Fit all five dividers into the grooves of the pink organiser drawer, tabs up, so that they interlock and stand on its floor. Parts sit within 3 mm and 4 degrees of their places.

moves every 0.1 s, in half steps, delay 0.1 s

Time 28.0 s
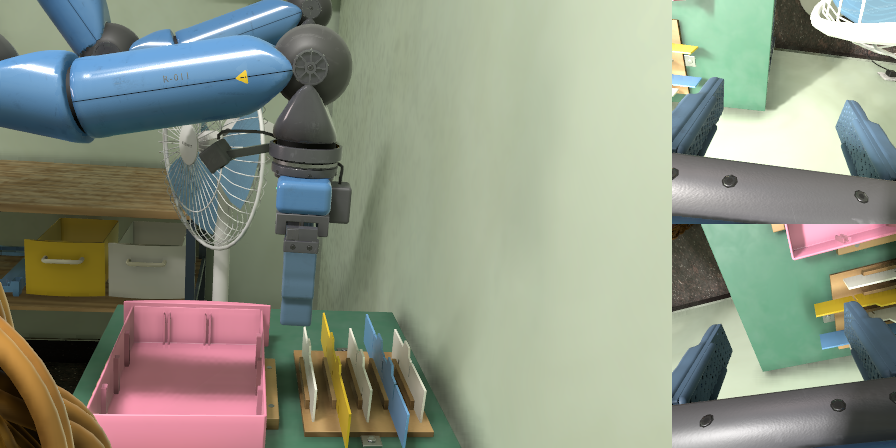C515 R493568408500600500495500600094e413517408 L487550533500600500494500600094e411515523

hold
R498500500 L498502496
R496500500 L496504488
R494498500 L489510476
R490498500 L481518465
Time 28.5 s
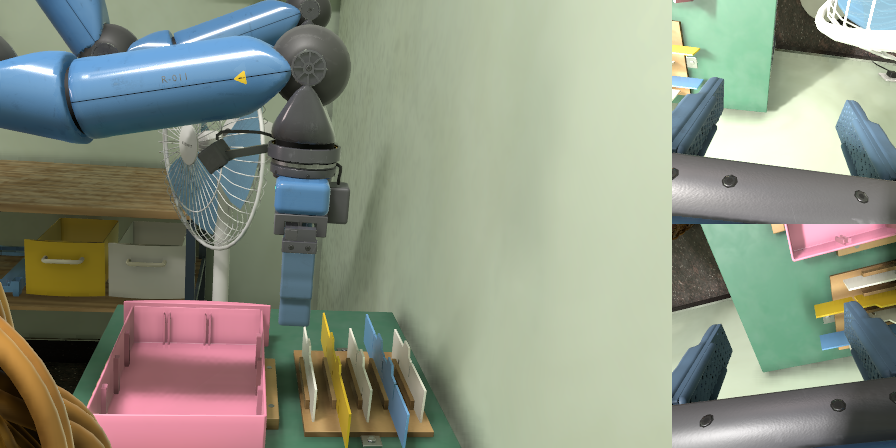C515 R492568408500600500495500600094e413518408 L486551530500600500494500600094e410516522

R486500500 L471522457
R486500500 L463522455
R486500500 L457522455
R486498500 L449522456
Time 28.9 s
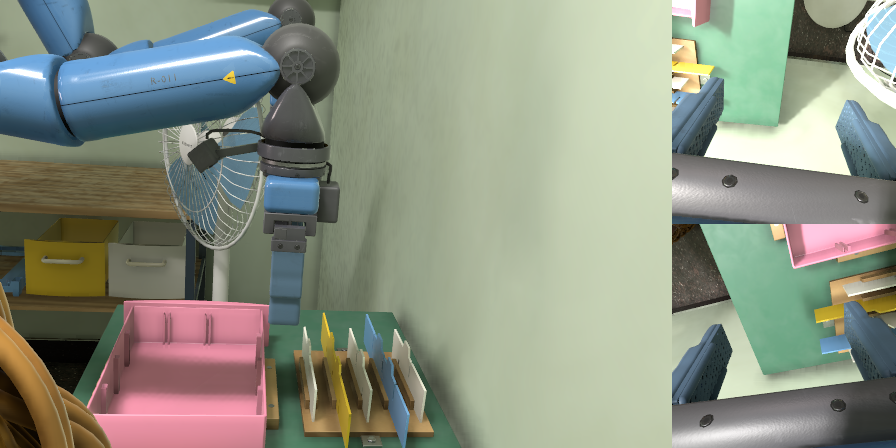C515 R489568408500600500495500600094e410519408 L476557519500600500494500600094e401521518

R488498500 L441524458
R486500500 L433528458
R486500500 L425526456
R488500500 L417518457
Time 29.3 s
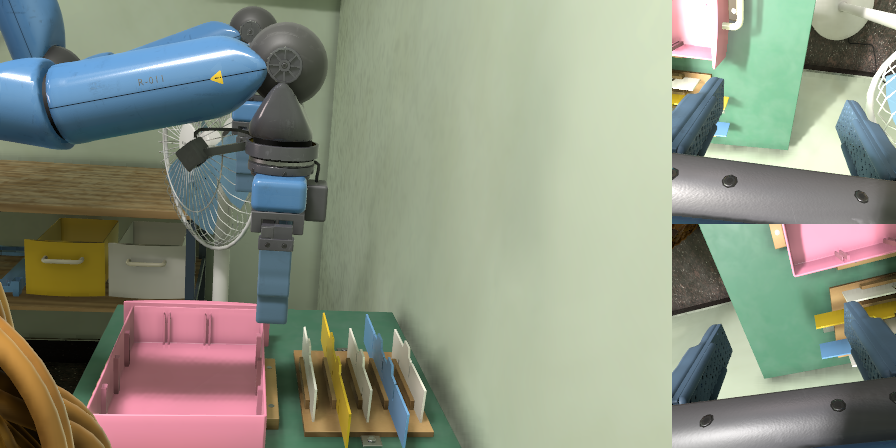C515 R486568408500600500495500600094e407521408 L463562510500600500494500600094e387526515

R488498500 L409516457
R486498500 L401520457
R486500500 L397522459
R488500500 L397520461
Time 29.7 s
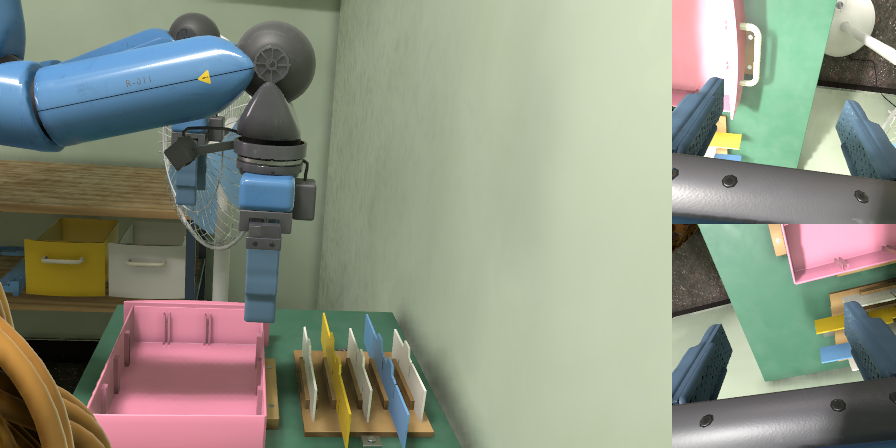C515 R483568408500600500495500600094e405522408 L439567500500600501494500600094e366530515

R492500500 L413516471
R494500500 L441512482
L472506491
L492502496
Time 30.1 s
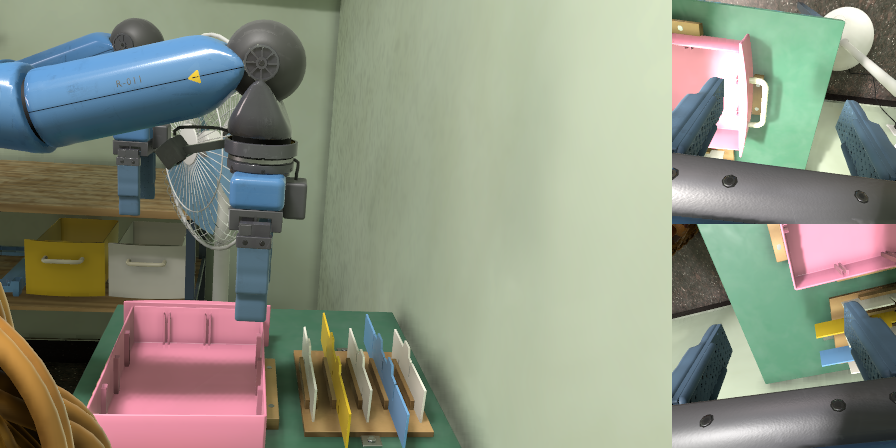C515 R482568409500600500495500600094e403522408 L427569496500600500494500600094e353530519

hold
R500500500
hold
B501499505
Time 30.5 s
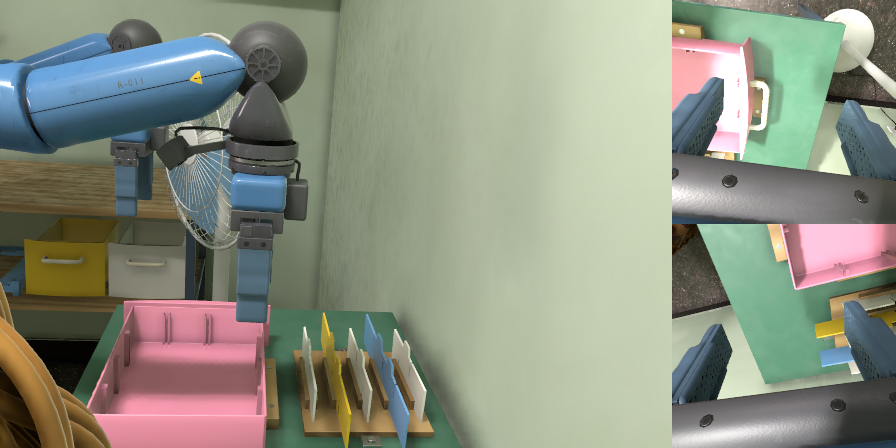C515 R482568409500600500495500600094e403522408 L428569496500600500494500600094e353530519

B504496516
L500500500 B508492532
B511489546
B514487557
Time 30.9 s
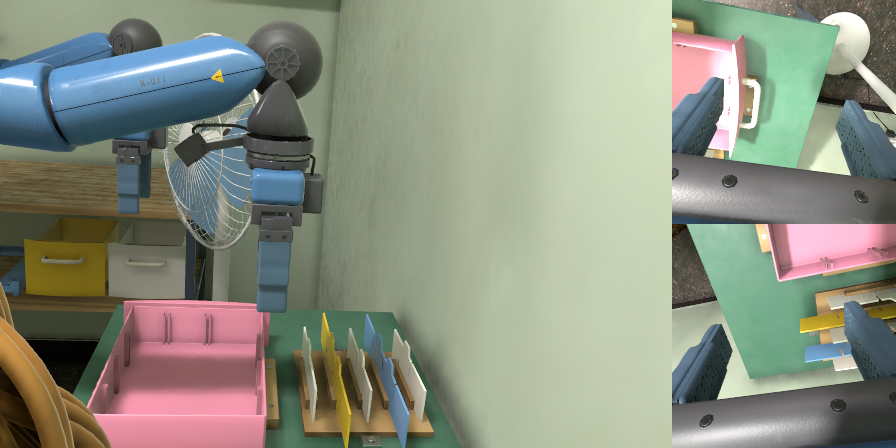C515 R489568419500600500485500599094e411522411 L427569501500600500485500599094e351530516

B516486564
B517485568
B517486566
B515487560
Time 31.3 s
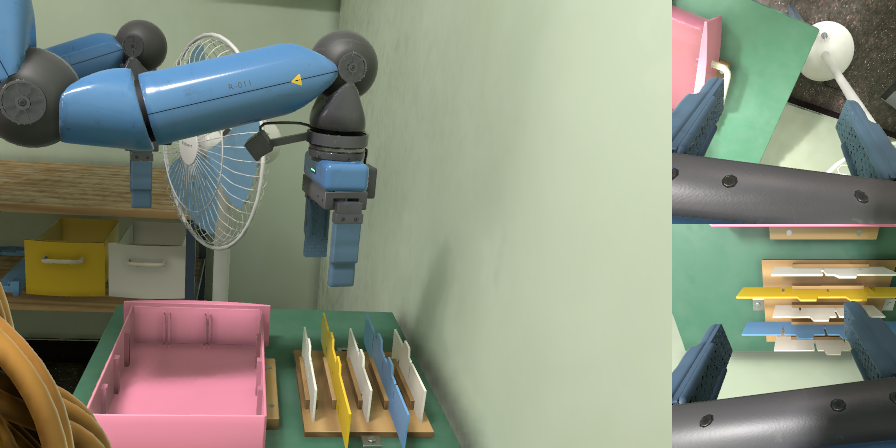C515 R504568443500600500466500594094e428522420 L426569511500600500466500594094e348530511

B512489551
B509491539
B506495524
B502498509
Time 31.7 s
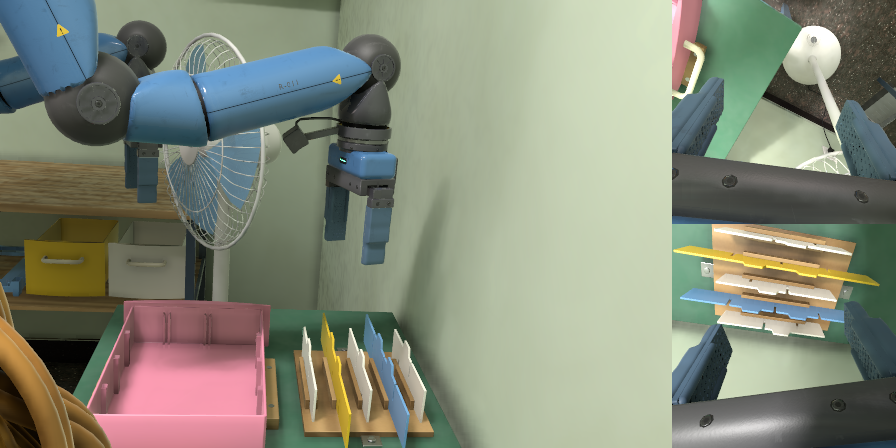C515 R509568460500600500454500589094e437522427 L424569517500600500454500589094e347530507

hold
hold
hold
hold
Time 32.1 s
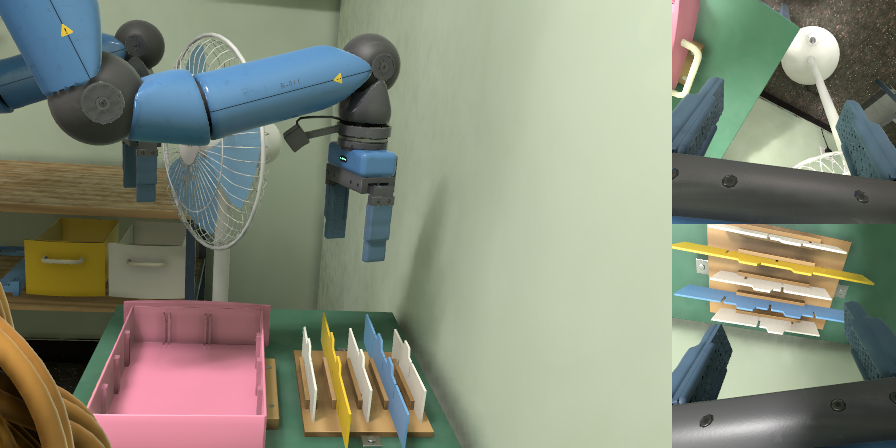C515 R509568460500600500454500589094e437522427 L423569517500600500454500589094e346530507

hold
R502502501 L502502501
R500510500e500510500 L500510500e500510500
R498524499e500526500 L498524499e500526500
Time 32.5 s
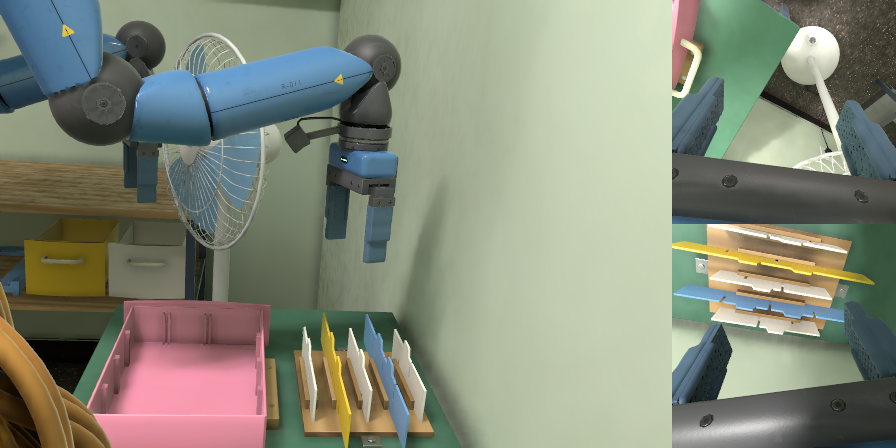C515 R509570460500600500454500589094e437523427 L423571517500600500454500589094e346530507

R498538499e500538500 L498538499e498538499
R500548500e498542499 L500548500e498540499
R500550500e498542499 L500550500e498540499
R500544500e500540500 L500542500e500540500
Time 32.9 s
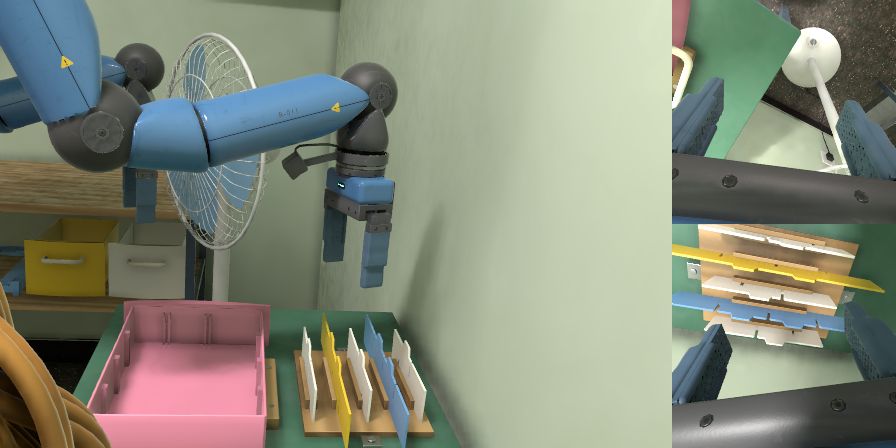C515 R509579460500600500454500589094e437532427 L423580517500600500454500589094e346539507

R500538500e500540500 L500538500e500540500
R500536500e500540500 L500538500e502540501
R500530500e502540501 L500530500e502540501
R500516500e502528501 L500514500e504530500
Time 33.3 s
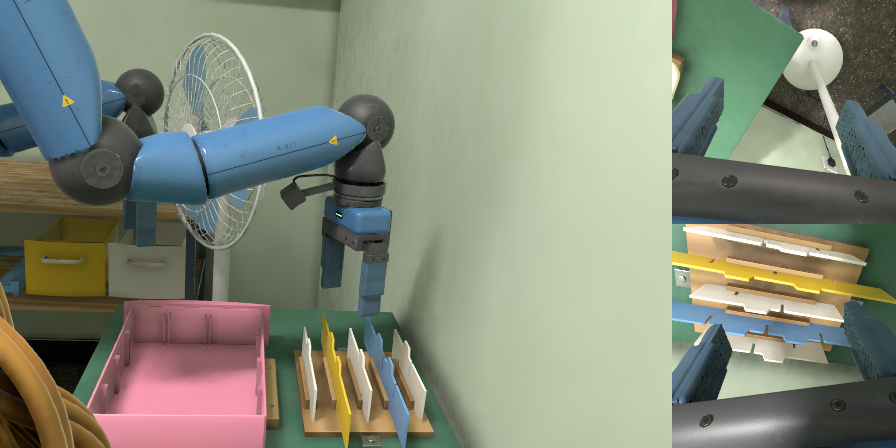C515 R509588460500600500454500589094e437541427 L423589517500600500454500589094e346548507

hold
R500498500
hold
hold
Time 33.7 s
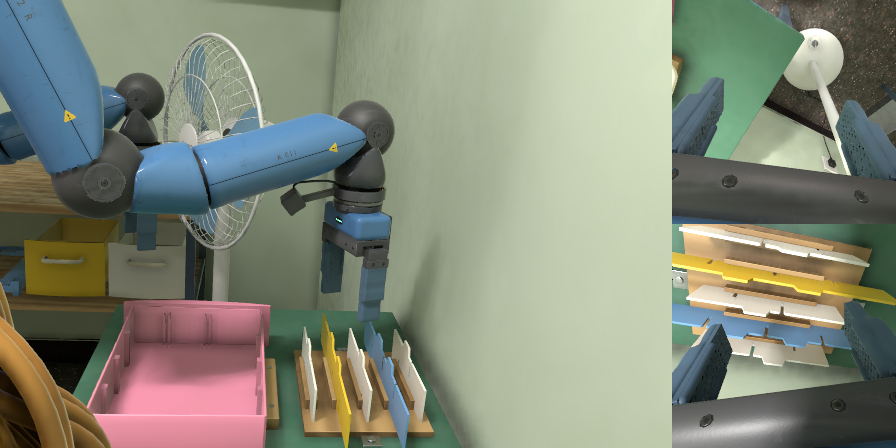C515 R509588460500600500454500589094e437542427 L423589517500600500454500589094e347550507

R503502499500492500460
R507502499500480500460
R513504499500464500460
R518506499500450500500
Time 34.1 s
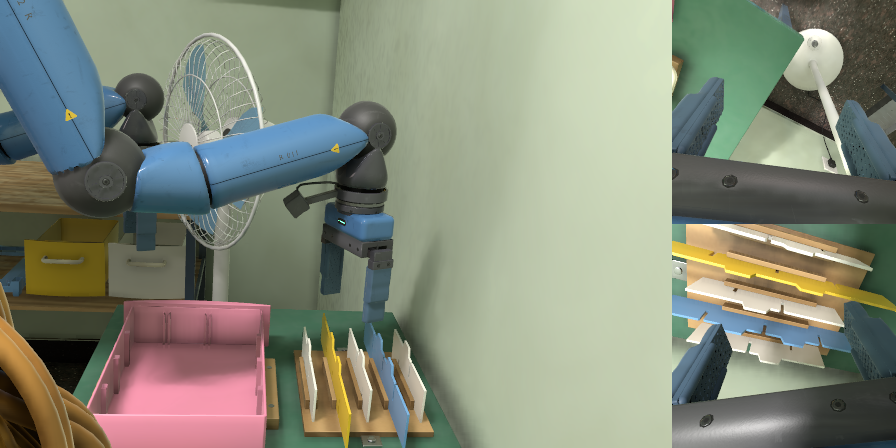C515 R511588459500600500441500581094e438542428 L423589517500600500454500589094e346549507

R520506499500444500500
R522506500500444500460
R520508499500444500460
R520508498500444500464
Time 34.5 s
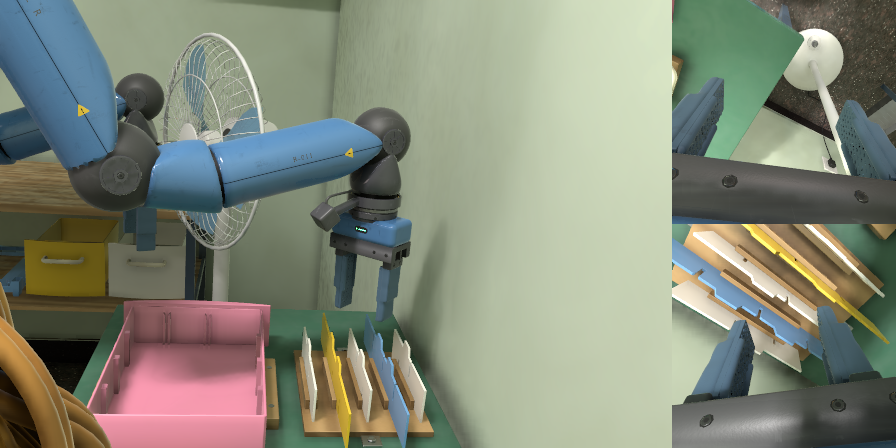C515 R516590459499600500410500543050e442540429 L423589517500600500454500589094e346549507

R520506498501444498500
R520506498501444498500
R520510499500446500500
R518514499500452500500
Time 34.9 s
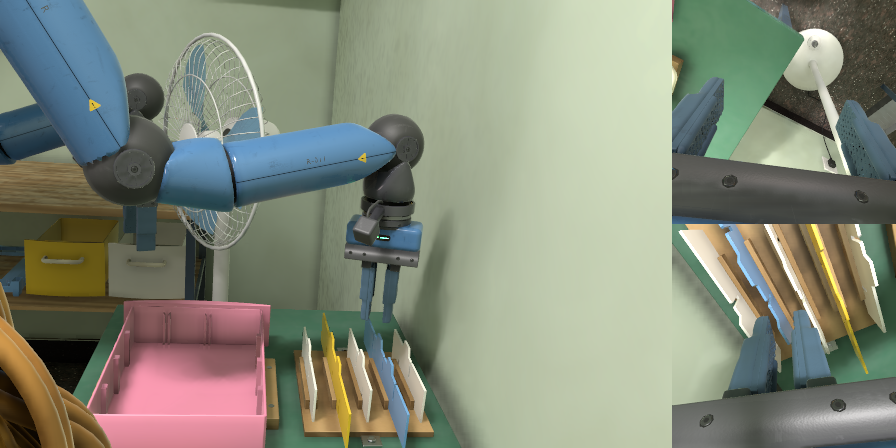C515 R520592459500600500400500507018e446538429 L423589517500600500454500589094e346549507

R512516498500466500500
R508516501500478500500
R502510501
hold
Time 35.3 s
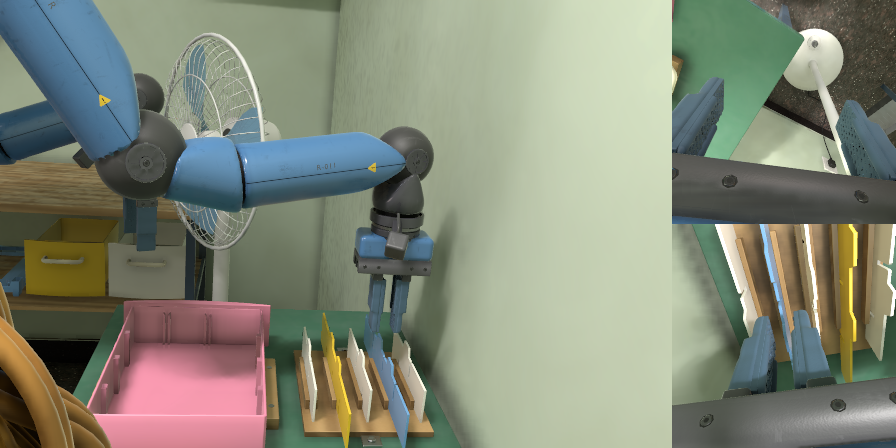C515 R522595459499600500401499488018e448537430 L423589517500600500454500589094e346549507

hold
R500500500
R501502498
R504506495
R508516492498500499500
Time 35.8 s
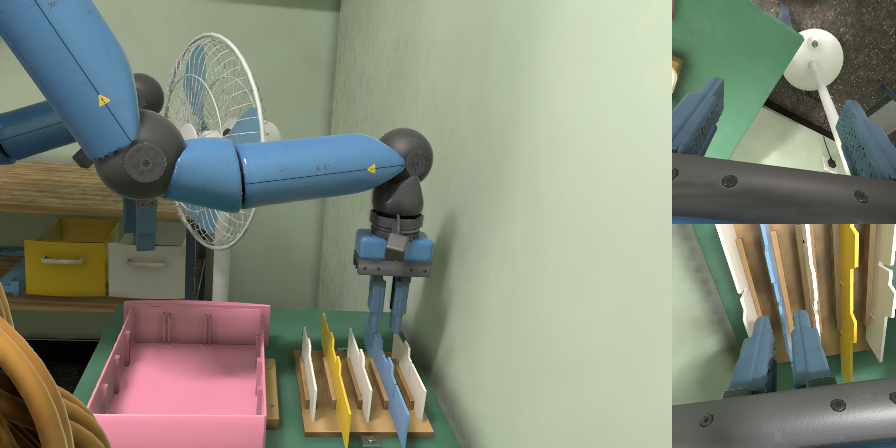C515 R522596459500600500401500489018e448537430 L423589517500600500454500589094e346549507

R505534493
R503550499
R500552500501500498500
R500544500
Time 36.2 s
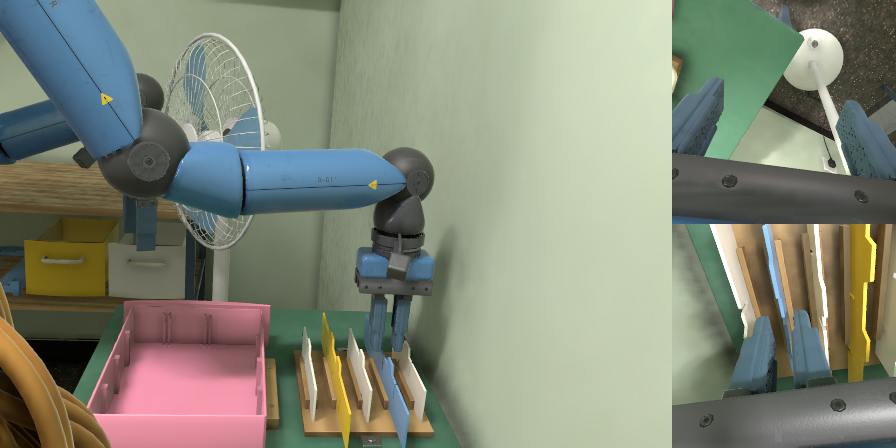C515 R523604458500600499401500489018e449536430 L423589517500600500454500589094e346549507

R500532500
R500518500
R500508500
hold
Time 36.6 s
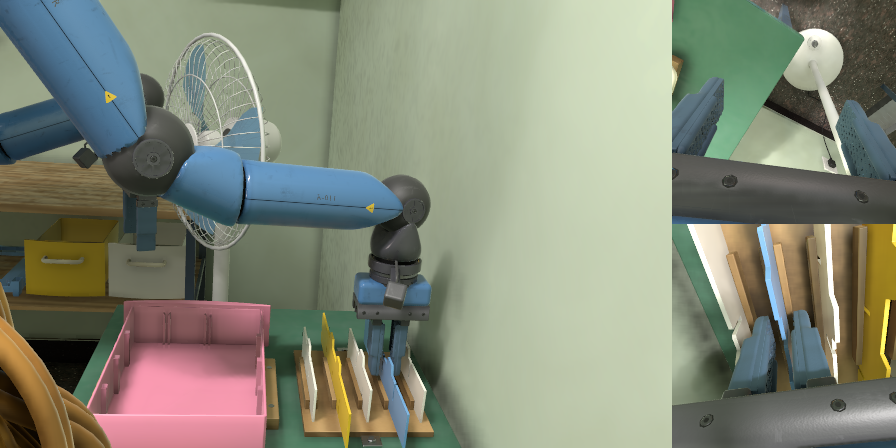C515 R523611458500600500401500489018e450536430 L423589517500600500454500589094e346549507

hold
hold
R498500499500500500482
hold
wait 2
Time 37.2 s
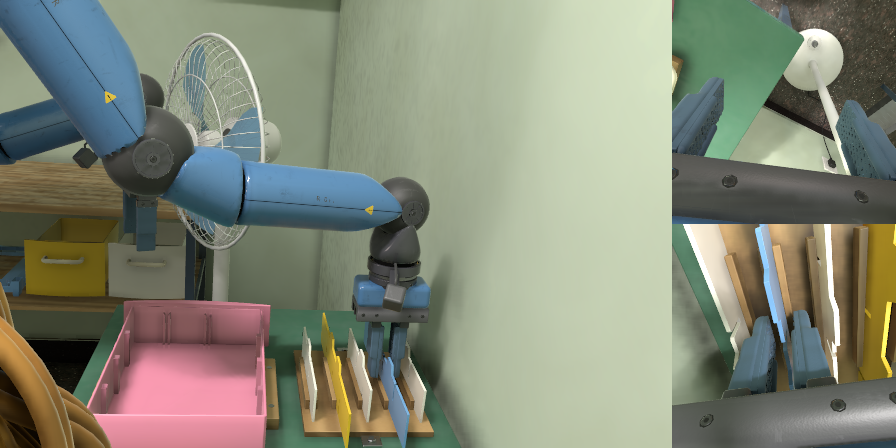C515 R523611458501600500401500489018e450536430 L423589517500600500454500589094e346549507

hold
hold
R500488500
R500468500
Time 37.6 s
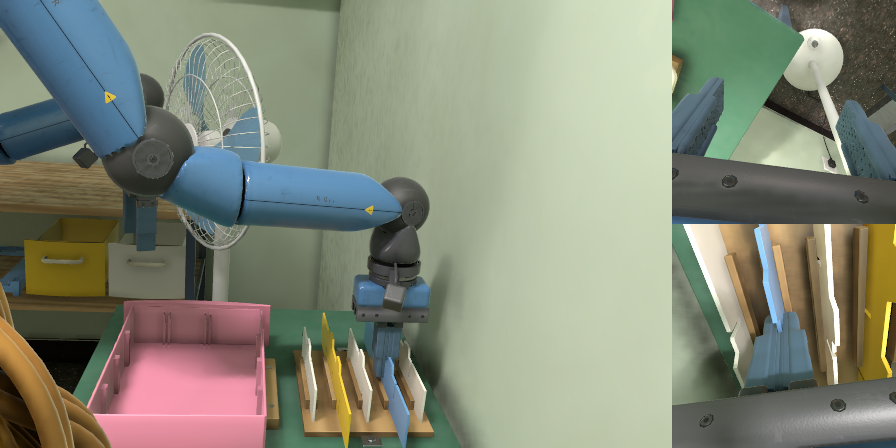C515 R523611458500600500401500489002e449536430 L423589517500600500454500589094e346549507

R500448500
R500432500
R492434499
R477452497
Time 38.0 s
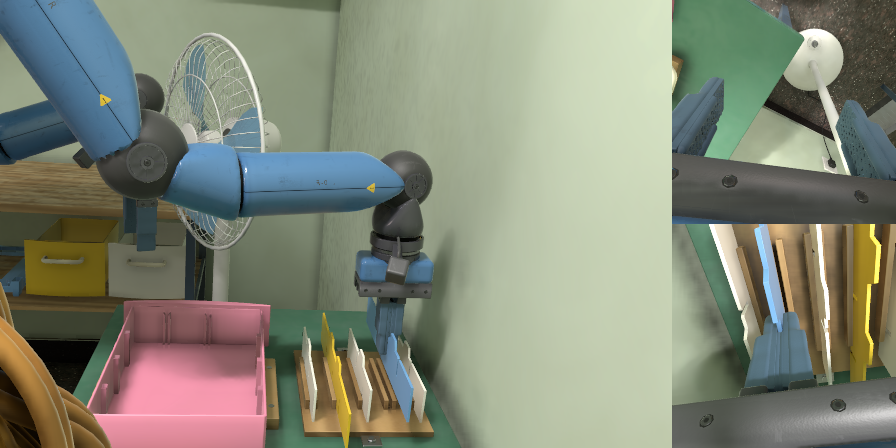C515 R522597458501600500401501489002e447537429 L423589517500600500454500589094e346549507

R456472492
R431484489
R415492486
R408498486
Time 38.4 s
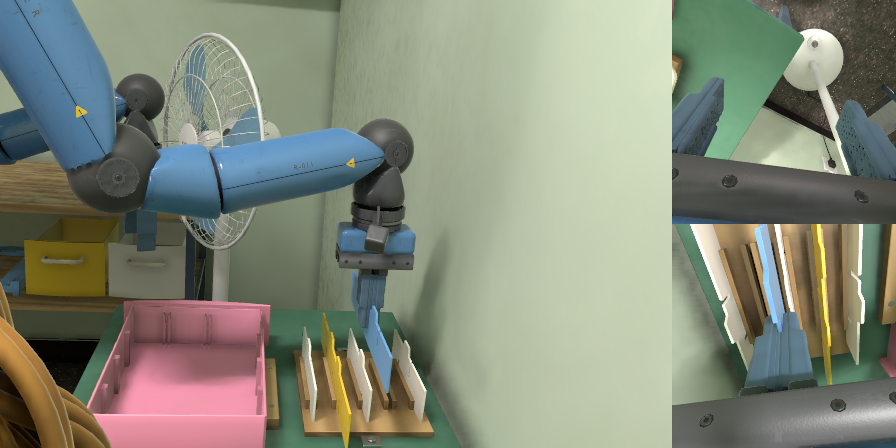C515 R509592455501600500401501488002e435544425 L423589517500600500454500589094e347550507

R408500486
R410500487 L500500500
R411502485
R411502485
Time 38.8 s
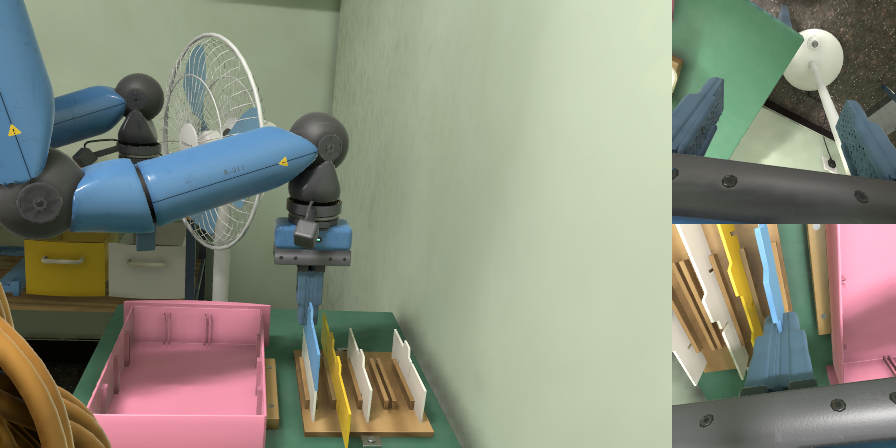C515 R488592452501600500401501489002e417549419 L423589517500600500454500589094e346549507

R410500487
R410500487
R411500485
R413500486
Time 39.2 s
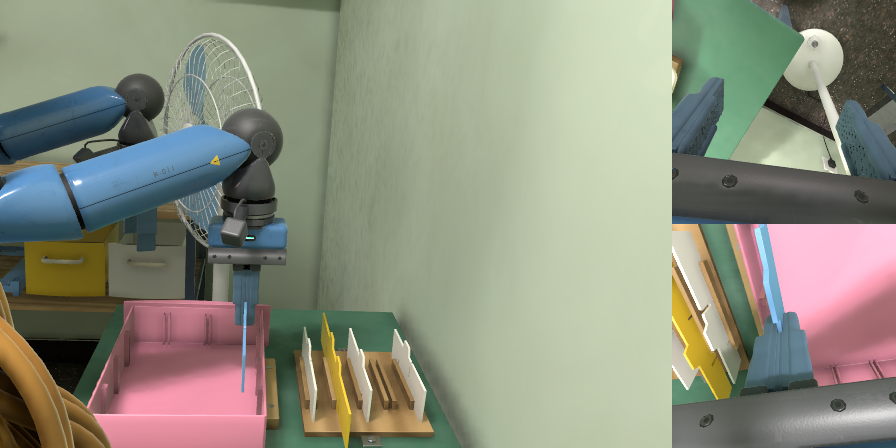C515 R471592449501600500401501489002e400550410 L423589517500600500454500589094e347549507

R415502486
R418506488
R433510490
R456516492
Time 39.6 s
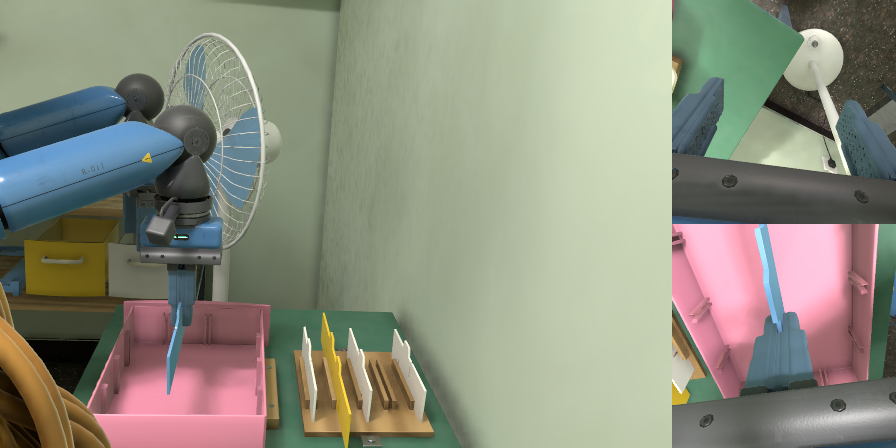C515 R452593446501600499401501488002e386547400 L423589517500600500454500589094e347549507

R476514496
hold
R500502500499500502500
hold
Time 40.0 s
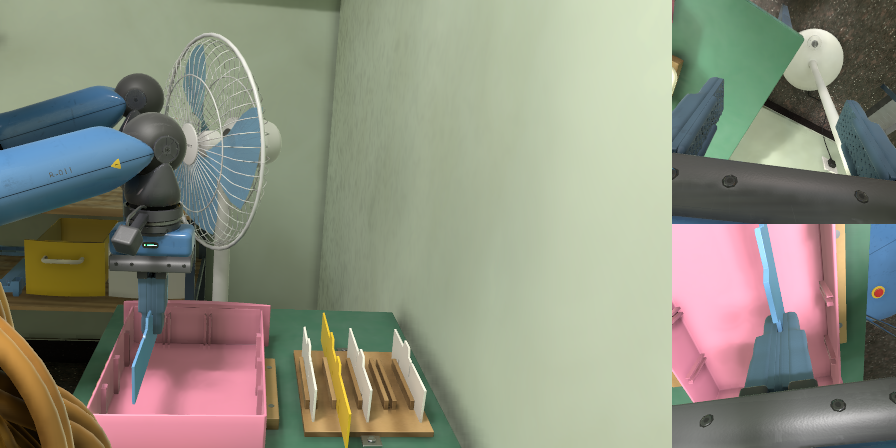C515 R448595445501600500401500489002e385547398 L423589517500600500454500589094e346549507

hold
R500506500
R500516500
R500524500
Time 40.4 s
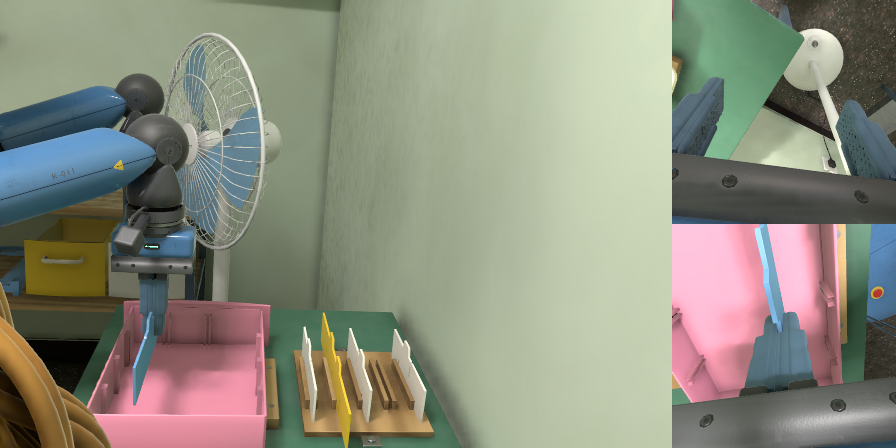C515 R448597445500600499401500489002e385547398 L423589517500600500454500589094e346549507

R500530500
R500536500
R500540500
R500540500
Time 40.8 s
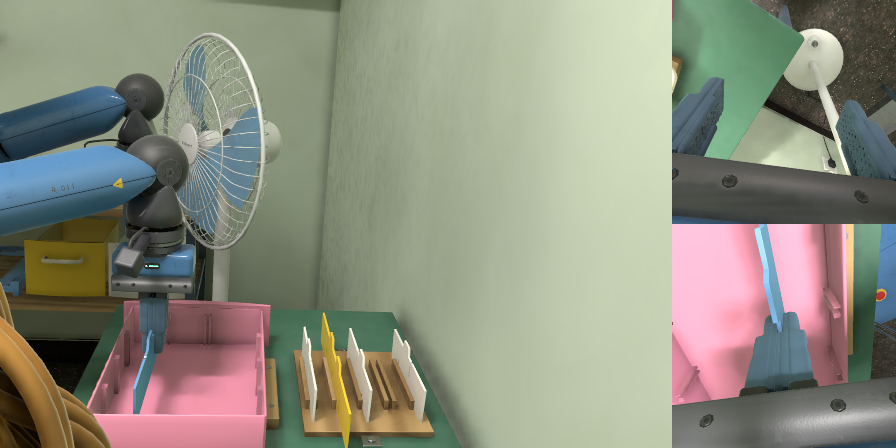C515 R448604445500600499401500489002e384546398 L423589517500600500454500589094e346549507

R501536498
R500528500
R500518500
R500508500
